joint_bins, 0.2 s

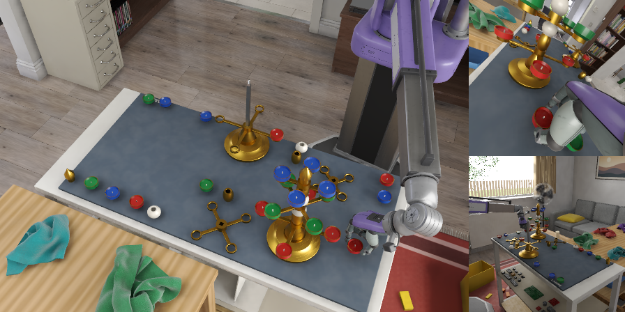R joints -25 78 280 -33 -97 135, 728 190 47, 17 -5 -98, -26 -96 0, 17, tips 15 19 122, 15 70 123, 7 32 74, -8 29 68, -16 30 58. Torso joints 686. Base. Camera 1454 261 1163, -55 -35 -76, -54 84 0

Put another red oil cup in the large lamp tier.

128 139 115 127 119 121 5 128 128 128 128 128 128 128 128 127 128 128 126 128 128 127 128 128 128 128
